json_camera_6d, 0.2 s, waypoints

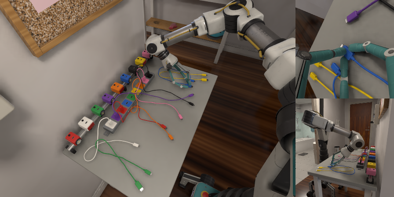R 227 -80 899, 67 68 30, -57 21 79, 10, tips 0 -3 200, 14 7 199, -13 6 200. Base. Camera 681, -4 -62 -79
{"arm": {"position": [0.227, -0.080, 0.899], "rotation": [-0.474, 0.705, -0.528, -0.569, 0.212, 0.794], "gripper": 0.010, "thumb": [0.000, -0.003, 0.200], "index": [0.014, 0.007, 0.199], "middle": [-0.013, 0.006, 0.200]}, "base": [0.000, 0.000, 0.000]}

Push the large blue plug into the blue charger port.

{"arm": {"position": [0.227, -0.080, 0.899], "rotation": [-0.474, 0.705, -0.528, -0.570, 0.211, 0.794], "gripper": 0.000, "thumb": [0.000, 0.004, 0.196], "index": [0.004, 0.002, 0.196], "middle": [-0.003, 0.002, 0.197]}, "base": [0.000, 0.000, 0.000]}
